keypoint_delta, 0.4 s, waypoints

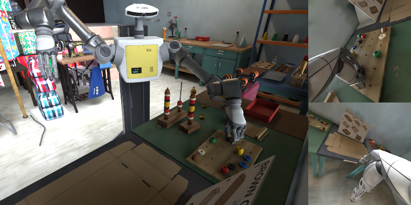R -411 227 732, 0 100 0, 34 0 -94, 104, tips 9 -10 133, 25 112 135, 7 113 135, -11 113 131. L 337 493 637, 0 100 -2, -3 2 100, 12, tips 16 -31 122, 18 -72 123, 7 -47 79, -11 -43 71. Base. Camera 1305, 1 44 90, 100 -1 0

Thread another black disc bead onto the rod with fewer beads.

R500500500t500500500 L501483499500499496499499505t500497499i500503499m500500497r500499497 B500500500
